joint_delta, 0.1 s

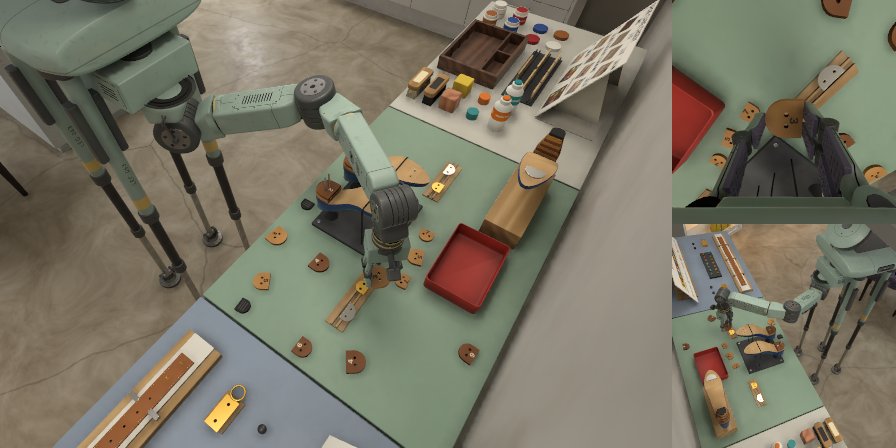R joints -37 104 90 73 77 94 11, 834 -7 902, 0 0 -100, -74 -67 0, 46. Torso joints 606. Base. Camera 1014 -433 1732, -34 47 -82, 82 58 0

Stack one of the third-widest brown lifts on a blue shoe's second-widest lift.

R485555483487454540303490 B500500500
